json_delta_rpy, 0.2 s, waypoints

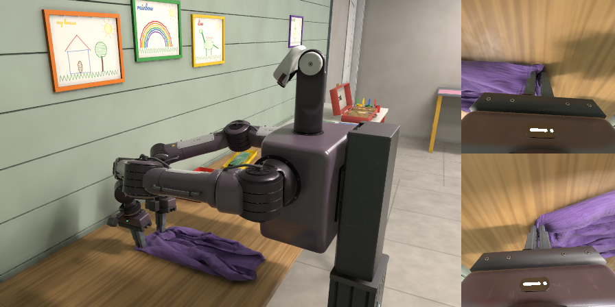R 604 -32 797, -8 16 -98, -100 -1 8, 5. L 594 82 798, -8 -15 -98, 100 0 -8, 9. Base. Camera -254 885 1486, 49 -81 -31, -85 -52 0

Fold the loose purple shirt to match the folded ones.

{"right": {"position": {"x": -8.0, "y": -0.3, "z": -3.6}, "rotation": {"roll": -0.1, "pitch": -0.1, "yaw": -0.4}, "grip": 0.06}, "left": {"position": {"x": -8.0, "y": 0.4, "z": -3.7}, "rotation": {"roll": -0.2, "pitch": -0.1, "yaw": 0.1}, "grip": 0.06}, "base": {"forward": -0.4, "left": 0.0, "turn_left": 0.0}}
